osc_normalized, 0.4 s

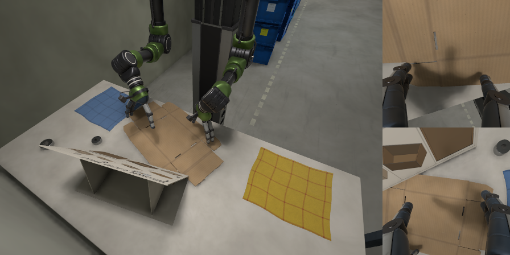R 504 -19 139, 31 8 -95, -2 -100 -9, 126, tips 0 -75 145, 12 73 147, -12 74 146. L 341 198 45, 7 1 -100, -43 -90 -4, 126, tips 0 75 146, 12 -74 147, -12 -74 147. Base. Camera 818 469 693, -54 -37 -76, -55 83 -2

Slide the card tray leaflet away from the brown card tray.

[0.000, 0.000, 0.000, 0.000, 0.000, 0.000, -1.00, 0.000, 0.000, 0.000, 0.000, 0.000, 0.000, 0.000, 0.000, 0.000, -0.074, -0.203, -0.035, -0.009, 0.060, 0.166, -1.00, 0.000, 0.000, 0.000, 0.000, 0.000, 0.000, 0.000, 0.000, 0.000, 0.000, 0.000, 0.000]
